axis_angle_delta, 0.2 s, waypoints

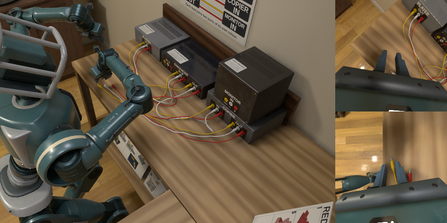R 350 262 64, -10 49 -87, 98 21 0, 22. L 415 355 204, 42 28 -86, 57 -82 0, 23. Base. Camera 1 -793 993, 39 55 -73, 83 -56 2

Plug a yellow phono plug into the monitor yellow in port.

right position: 0.1 -0.1 -0.5; rotation: 0.70 -0.07 0.71 0.7
left position: 0.0 0.0 0.0
base: 0.0 0.0 0.0
